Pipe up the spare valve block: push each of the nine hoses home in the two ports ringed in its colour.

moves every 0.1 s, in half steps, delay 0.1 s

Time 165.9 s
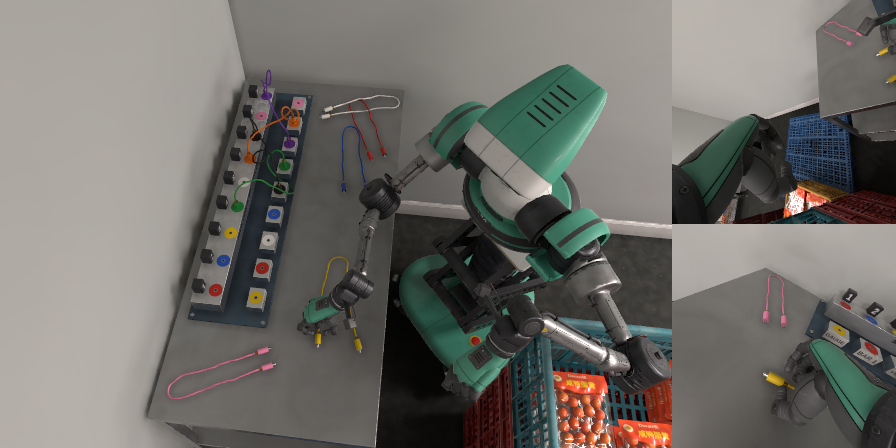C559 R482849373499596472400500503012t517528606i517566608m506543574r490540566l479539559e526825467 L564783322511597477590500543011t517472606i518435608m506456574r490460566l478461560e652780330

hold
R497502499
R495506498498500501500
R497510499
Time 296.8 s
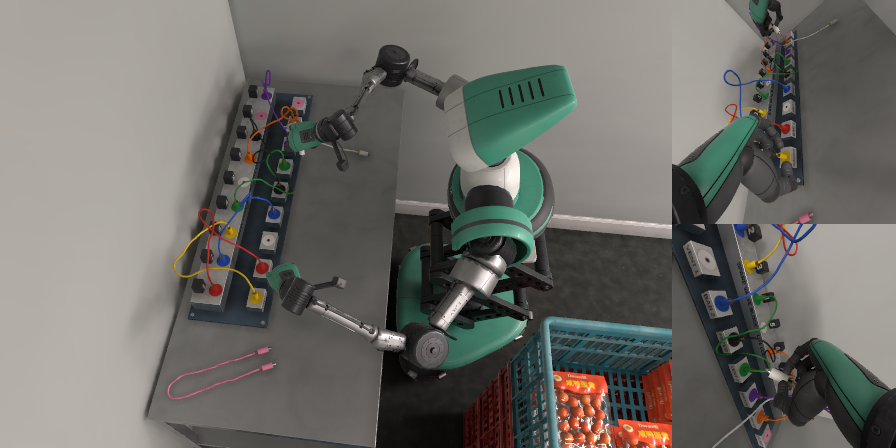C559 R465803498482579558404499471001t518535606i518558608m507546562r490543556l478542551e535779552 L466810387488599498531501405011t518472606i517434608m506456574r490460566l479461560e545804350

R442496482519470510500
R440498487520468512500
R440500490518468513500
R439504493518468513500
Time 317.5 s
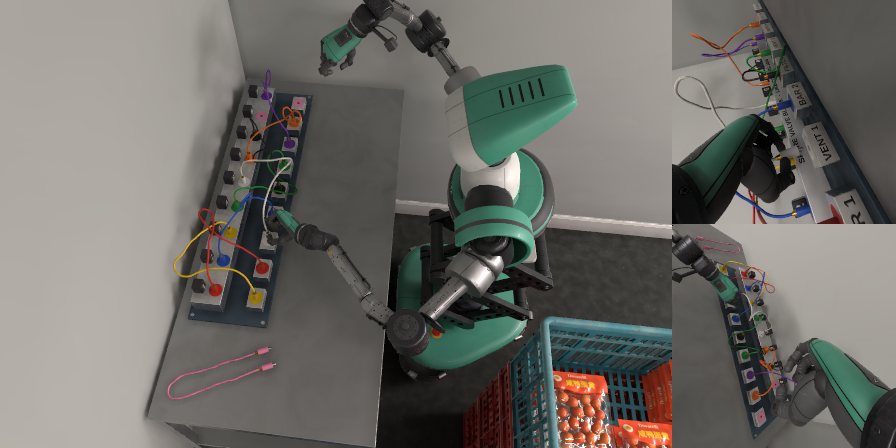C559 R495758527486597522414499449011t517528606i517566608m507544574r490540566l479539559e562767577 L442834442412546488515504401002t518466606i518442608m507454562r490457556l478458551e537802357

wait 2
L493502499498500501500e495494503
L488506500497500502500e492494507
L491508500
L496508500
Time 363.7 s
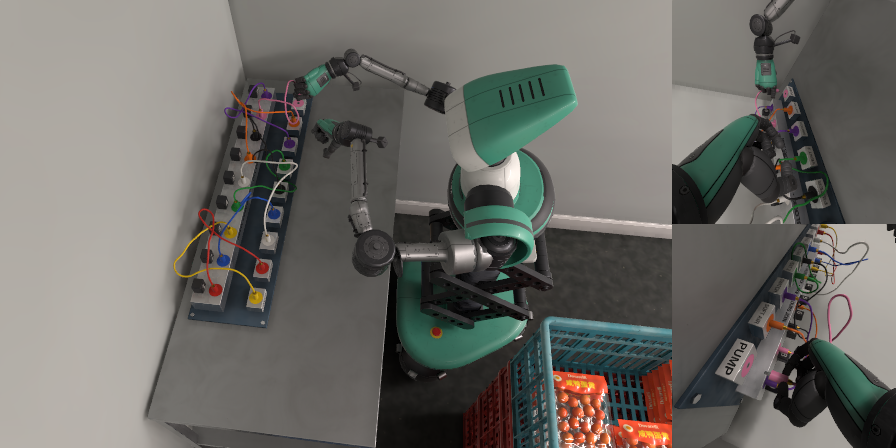C559 R459829582417545533463500407002t517534606i518557608m506545562r490544556l478542550e583832572 L484809501450587494513501401011t517471606i518435608m506456574r490460566l479461559e517780398

hold
hold
R497510499497500502500
R495522498495500503500
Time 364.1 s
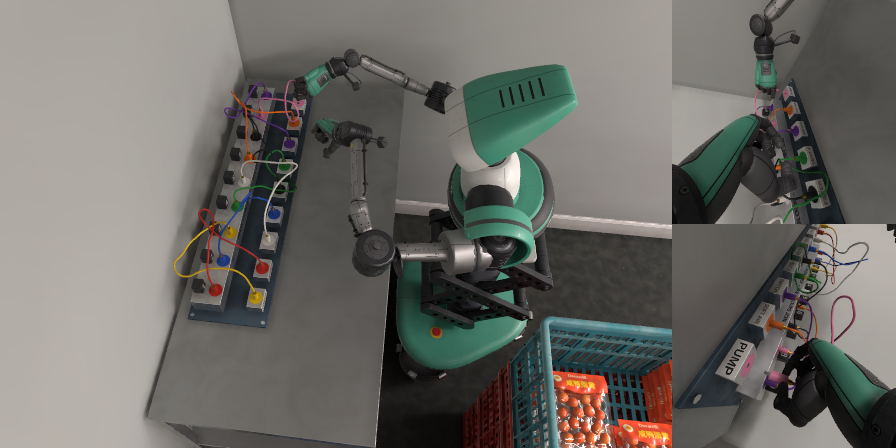C559 R459829582417545533463499407002t517534606i518557608m506545562r490544556l478542550e583832572 L484809501450587494513501401011t517471606i518435608m506456574r490460566l479461559e517780398

R495528498495500503500
R496526500497500502500
R496520500
R498514501498500501500
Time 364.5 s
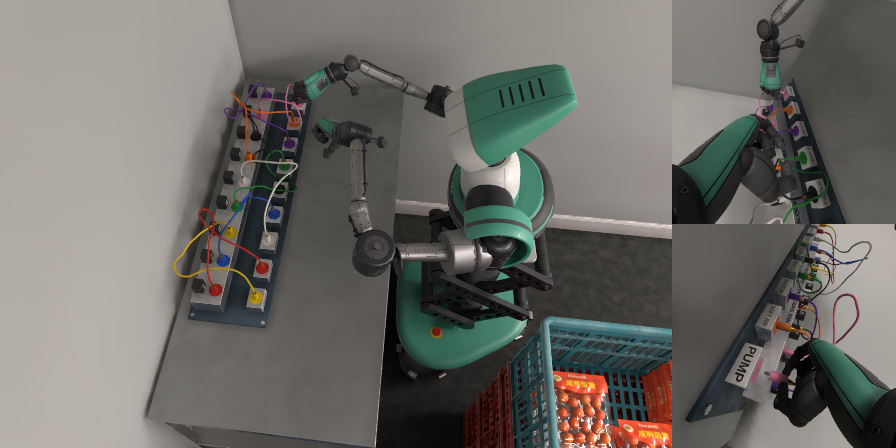C559 R458835582416545531463496407002t517534606i518557608m506545562r490544556l478542550e583835570 L484809501450587494513501401011t517471606i518435608m506456574r490460566l479461559e517780398

R500508500
R502508499
R502508499
R503508501497500499500
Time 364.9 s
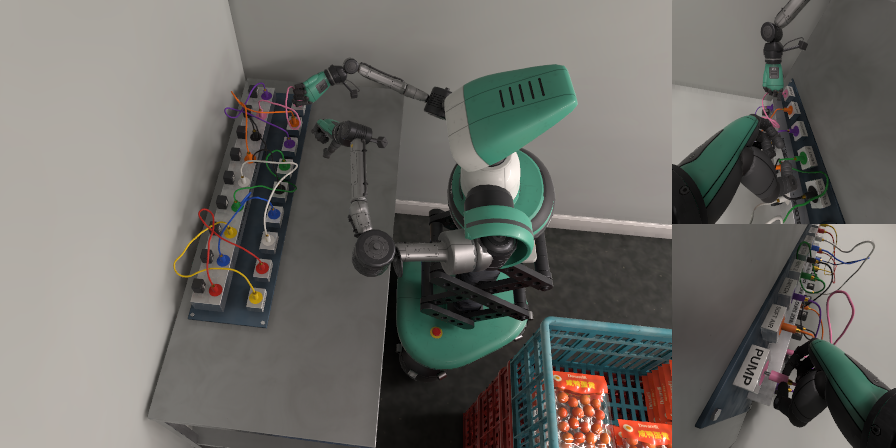C559 R458836582416545531463495407002t517534606i518557608m506545562r490544556l478542550e583836569 L484809501450587494513501401011t517471606i518435608m506456574r490460566l479461559e517780398

R504510500496500500500t503516491i504483488m500500501r500499500
R506510499496500500500t504519489i505481486
R505512497496500500500t504521487i505479483
R505514497496500500500t505524485i506477481
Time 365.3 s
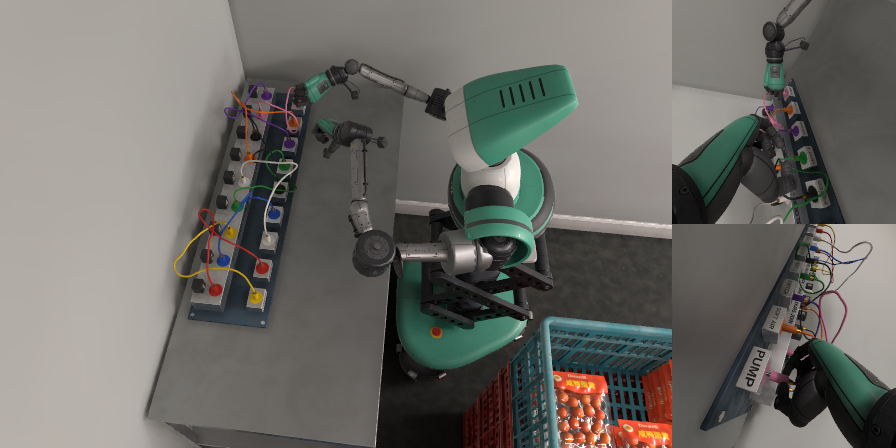C559 R459837582416545530463492408002t516534606i518557608m506545562r490543556l478542551e584837568 L484809501450587494513501401011t517471606i518435608m506456574r490460566l479461559e517780398

R503514498t506526483i507475479
Rt507527481i507474477
hold
hold
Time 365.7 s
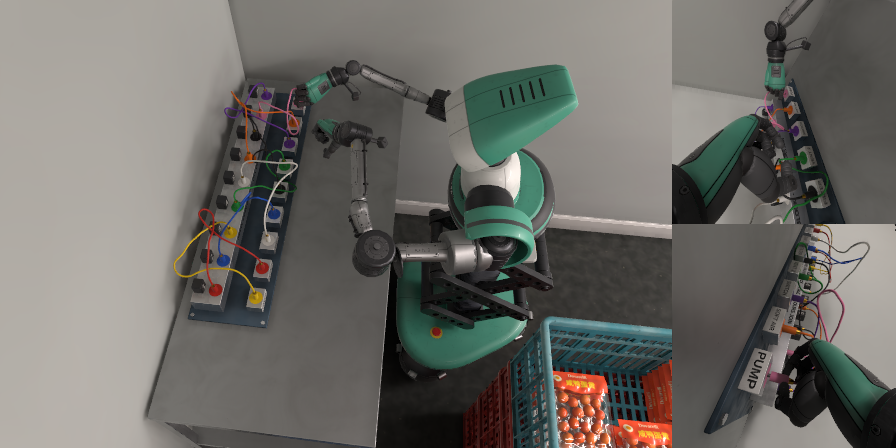C559 R459838582415544530463491408002t516534606i518558608m506545563r490543556l478542551e584837568 L484809501450587494513501401011t517471606i518435608m506456574r490460566l479461559e517780398

hold
hold
hold
L500500500
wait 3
R497518499496498500500
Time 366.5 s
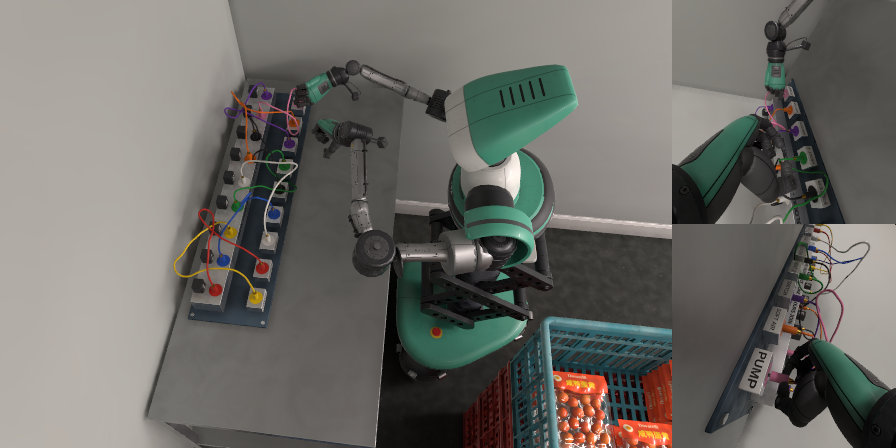C559 R459838582416544530463491408002t516535606i518558608m506545563r490543556l478542551e584837568 L484809501450587494513501401011t517471606i518435608m506456574r490460566l479461559e517780398

R496526500494498501500
R496532500491500500500
R496538500489500501500
R497542499488500500500t506526481i506474479
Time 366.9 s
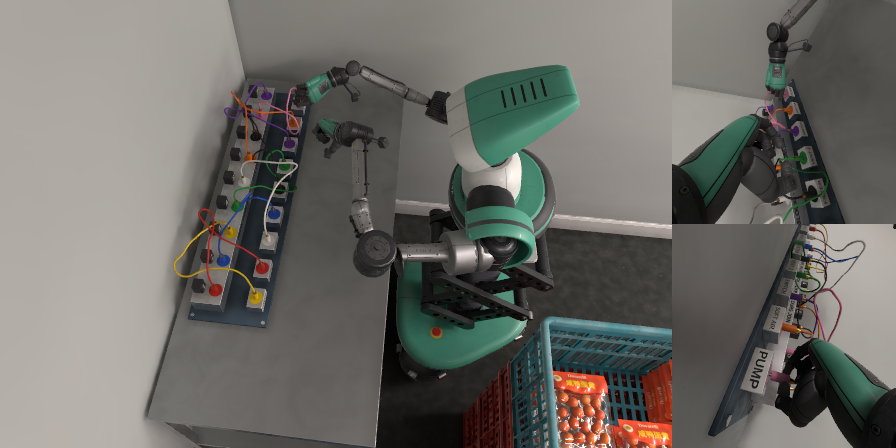C559 R459839582414543527463485408001t515535606i518558608m506545563r490543556l478542551e583839566 L484809501450586494513501401011t517471606i518435608m506456574r490460566l479461559e517780398

R497538502491500500500
R496538500493498499500
R496536500493498499500t509526482i507472479
R496534500492498498500
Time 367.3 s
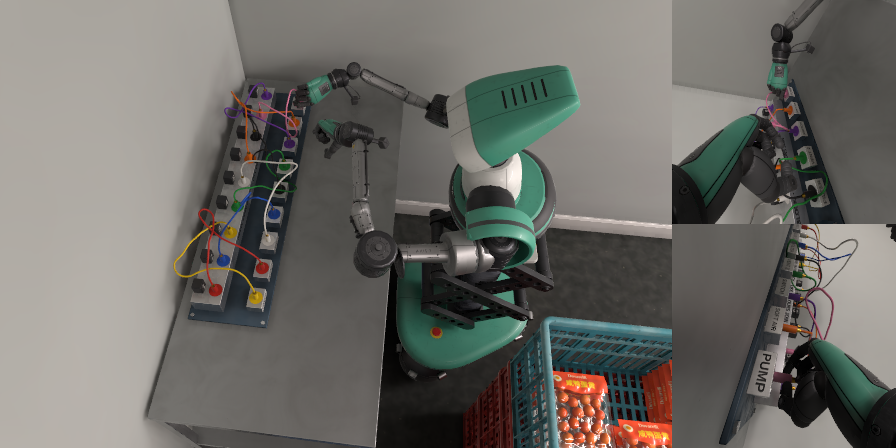C559 R459840582413542525464479409000t512537604i518559608m506545563r490543556l478542551e583840565 L485809501450586494513501401011t517471606i518435608m506456574r490460566l479461559e517780398

R497532502
R496522500508500493500
R496512497519500489500
R495504496521498488500
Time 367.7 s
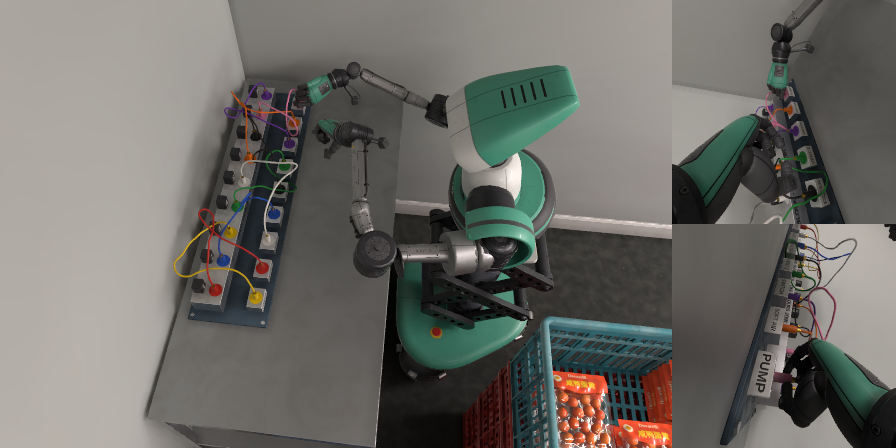C559 R459840582414544527463484409000t512537605i518559608m506545563r490543556l478542551e583839566 L484809501450587494513501401011t517471606i518435608m506456574r490460566l479461559e517780398

R497498495517498490500
R498498497510500494500
hold
hold
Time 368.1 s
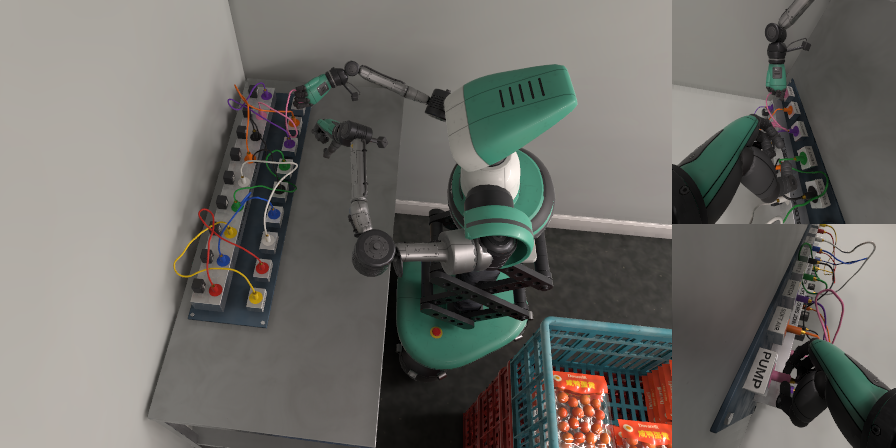C559 R459839582416545531463493408001t515536605i518558608m506545563r490543556l478542551e584837568 L484809501450587494513501401011t517471606i518435608m506456574r490460566l479461559e517780398

hold
hold
hold
hold
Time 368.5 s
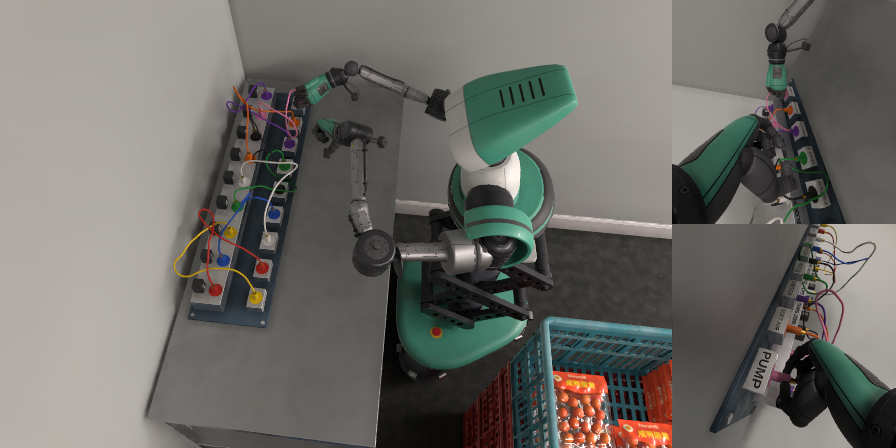C559 R458839582416545530463493407001t515536605i518558608m506545563r490543556l478542551e584837568 L484809502450587494513501401011t517471606i518435608m506456574r490460566l479461559e517780398

R499502498500500500500
Rt504517490i504481489
Rt501503499i501496499
Rt500499500i500501500
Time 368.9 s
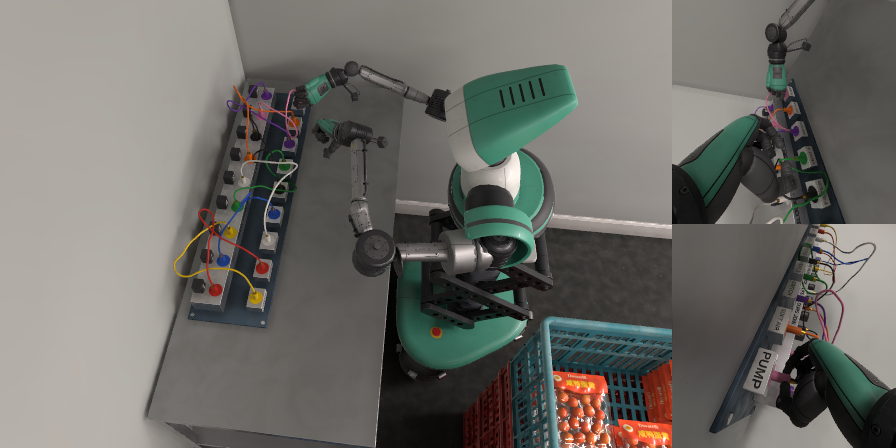C559 R459839582416545530463493407002t515535606i518558608m506545563r490543556l478542551e584837568 L484809501450587494513501401011t517471606i518435608m506456574r490460566l479461559e517780398

Rt500499500i500502500
Rt500498499i499502499
Rt500498500i499502500
Rt501493502i499506500m500499503r500498502l500498502
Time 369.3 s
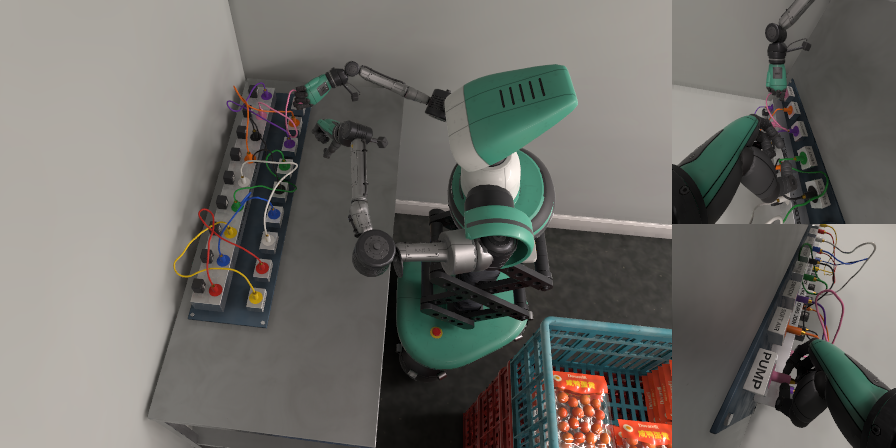C559 R458840582416545530463493407005t514533605i518561608m506545563r490543556l478542551e584837568 L484809501450587494513501401011t517471606i518435608m506456574r490460566l479461559e517780398

Rt502493502m500498507r500499504l500499503
Rt503495500m500498508r500498507l501497506
Rt502500499i500501499m500499507l501499503
Rm500500505r500500504l501498504
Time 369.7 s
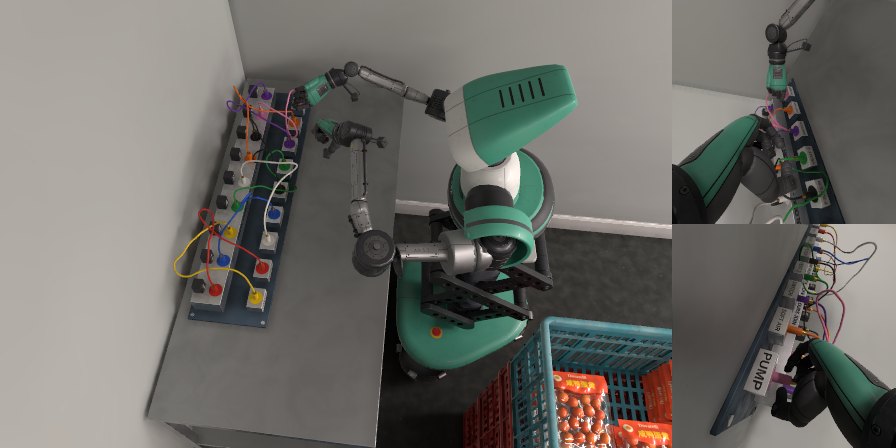C559 R458840582416545530463493407013t517527606i517566608m506543571r490541562l479540556e584837568 L484809501450587494513501401011t517471606i518435608m506456574r490460566l479461559e517780398

Ri500499500m500501503r500500502
R510492497m500501502r500500502l500499503 L509502500501500497500
R529474491r500500502 L528504496502500492500
R551454485r500500502 L540506494502500487500e501498490
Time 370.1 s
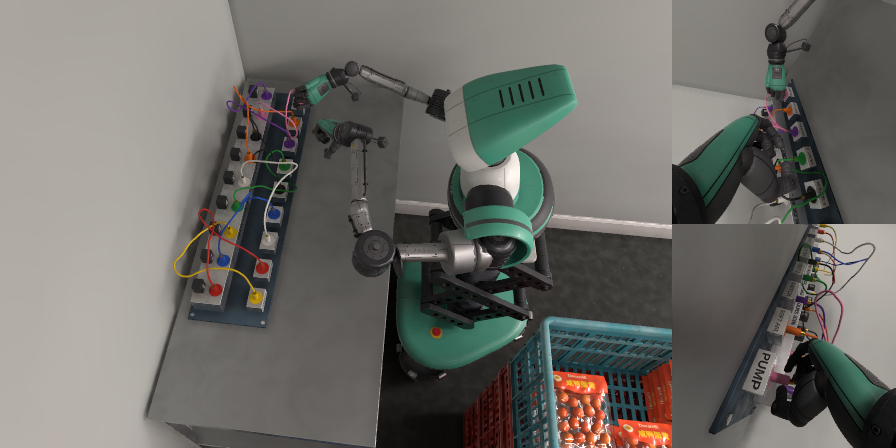C559 R462836581416545531463493408011t517528606i517565608m506544574r490541565l479538559e586837569 L488810501454589495513501401011t517471606i518435608m506456574r490460566l479461559e517781397

R568438483501500497500r500499501l500501501 L540506494501500486500
R577432482499500494500r500499501 L532504496500500488500
R579430486499498489500
R584434490499498487500 L504502500
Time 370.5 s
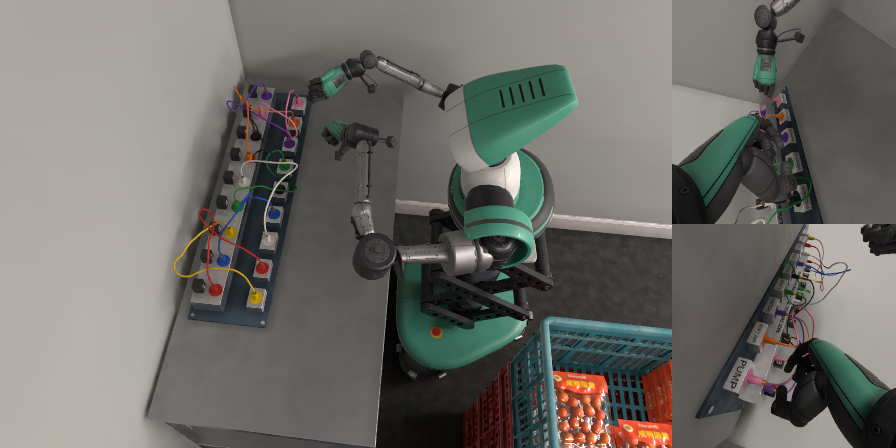C559 R477824577418548530463494407011t517528606i517565608m506544574r490540566l478539559e598834573 L493811500459591495513501401011t517471606i518435608m506456574r490460566l479461559e517781396

R587438493498500485500
R590448494497500483500
R585462496497500481500
R574478498497498483500
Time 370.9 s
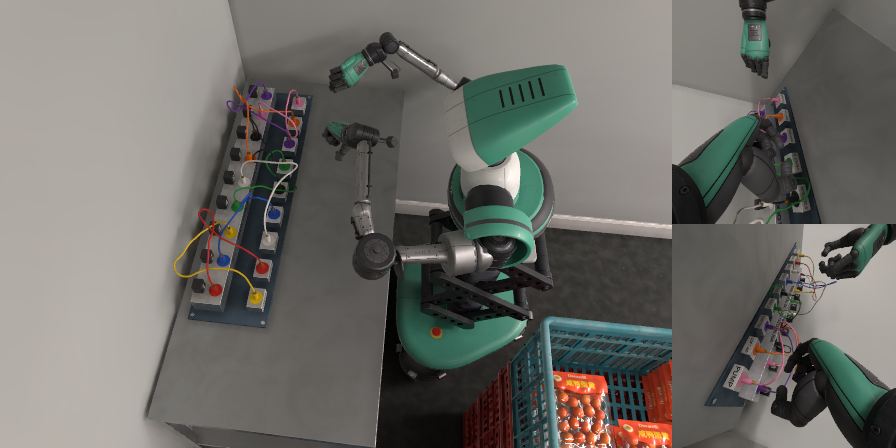C559 R495813576424558529462497407011t517528606i517565608m506544574r490540566l478539559e606831575 L493811500459591495513501401011t517471606i518435608m506456574r490460566l479461559e517781396

R555492499498498485500
R535498501499500489500
hold
R504500500
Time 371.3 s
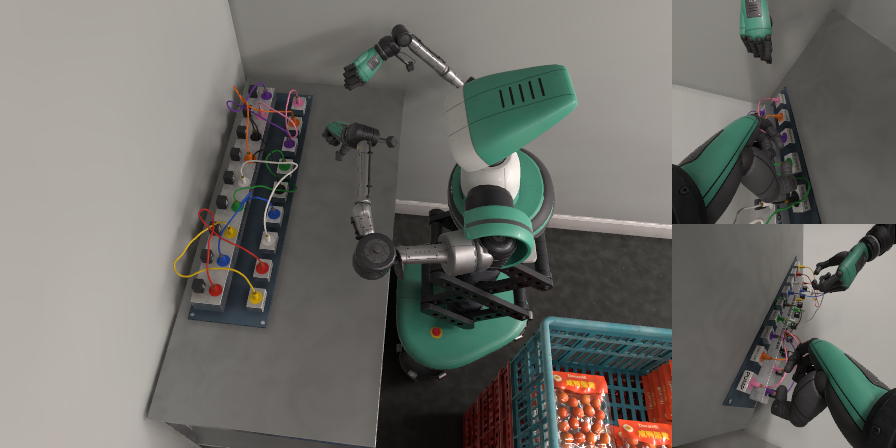C559 R504813576428563528463499407011t517528606i517565608m506544574r490540566l478539559e609831574 L493811500459591495513501401011t517471606i518435608m506456574r490460566l479461559e517781396

hold
hold
hold
hold
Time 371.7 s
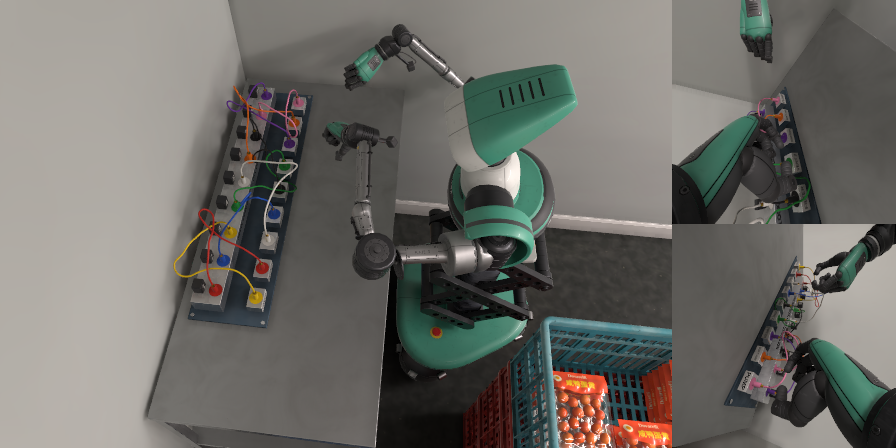C559 R504813576428564528463499407011t517528606i517565608m506544574r490540566l478539559e609831574 L493811500459591495513501401011t517471606i518435608m506456574r490460566l479461559e517781396

R500500500
hold
hold
hold
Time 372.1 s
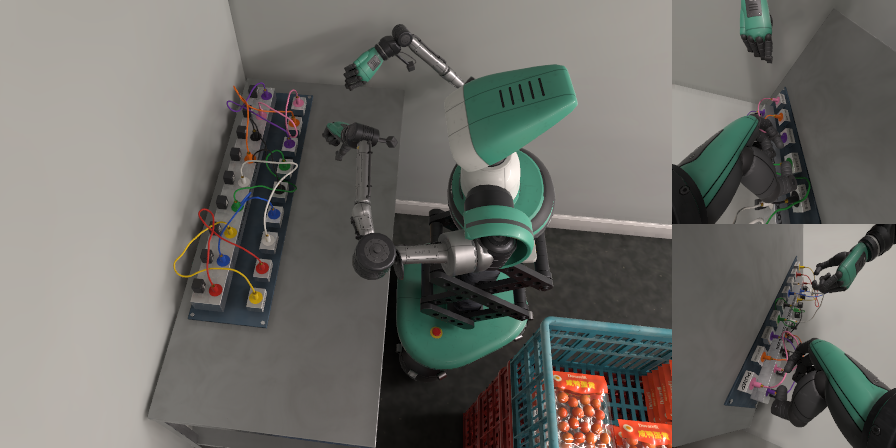C559 R504813576428563528463499407011t517528606i517565608m506544574r490540566l478539559e609831574 L493811500459591495513501401011t517471606i518435608m506456574r490460566l479461559e517781396

done
